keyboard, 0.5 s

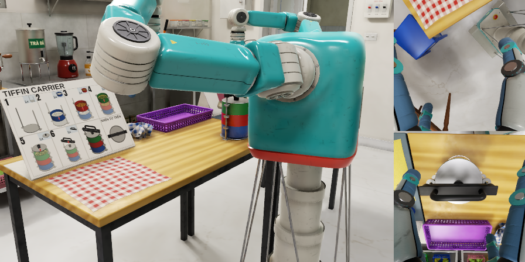R 163 193 1488, 0 100 1, -99 0 -11, 126, tips 0 -72 123, 95 0 110, 0 72 123, -94 0 110. L -110 145 839, 0 100 1, 40 -1 92, 126, tips 0 73 123, 96 0 109, 0 -73 123, -96 0 109. Base. Camera 469, 0 29 96, 100 0 0

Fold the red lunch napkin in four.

R> a15 f10 s30 q9 x23 thumb 0 15 0 middle 0 -15 0 L> a7 f15 w2 q4 x22 thumb 0 -15 0 middle 0 15 0
